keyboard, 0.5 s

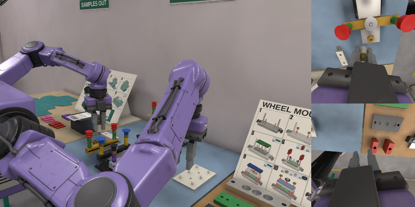R 81 305 554, 0 100 0, 89 0 -45, 25. L -210 355 902, 0 100 0, -88 1 -48, 20. Base. Camera 477, 1 27 96, 100 -4 0

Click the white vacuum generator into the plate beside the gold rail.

L> a4 f10 s15 x20
